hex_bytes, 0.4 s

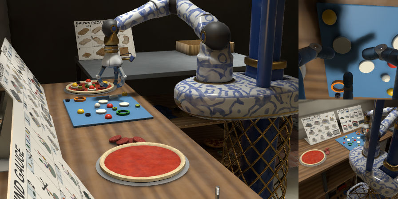R -161 392 1598, 1 100 0, -16 0 -99, 50, tips 0 -33 134, 28 17 133, -28 16 134. Base. Camera 459, 0 27 96, 100 1 0

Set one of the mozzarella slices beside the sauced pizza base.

7DA764855800800800A61800800800800800800800800800800800800
